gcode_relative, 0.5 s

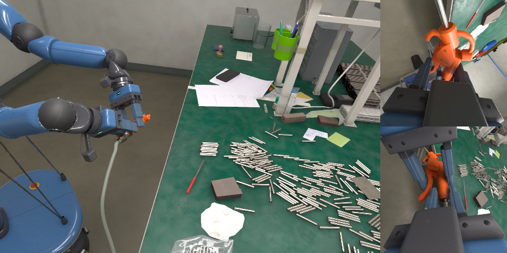R 395 -447 163, 79 12 -60, 52 -64 57, 25. L 420 -420 147, -15 -73 -67, 52 -64 57, 49. Camera 154 -1011 641, 51 61 -61, 79 -60 7

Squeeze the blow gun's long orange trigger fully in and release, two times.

T1 G91 G1 X0.0 Y0.0 Z0.0 A0.0 B0.0 C0.0 S0.0
T2 G91 G1 X-0.7 Y-0.2 Z-0.2 A0.0 B0.0 C-0.1 S31.1
